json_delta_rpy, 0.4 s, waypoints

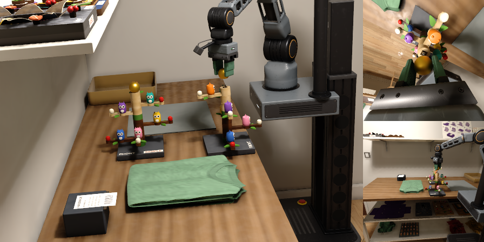R 339 372 1108, 0 0 -100, 64 -76 0, 38. Base. Camera 525 2159 1594, -1 -94 -34, -100 4 -8

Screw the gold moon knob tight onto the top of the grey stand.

{"arm": {"position": {"x": -2.1, "y": -2.3, "z": -22.6}, "rotation": {"roll": 0.0, "pitch": 0.1, "yaw": -0.2}, "grip": 0.31}}
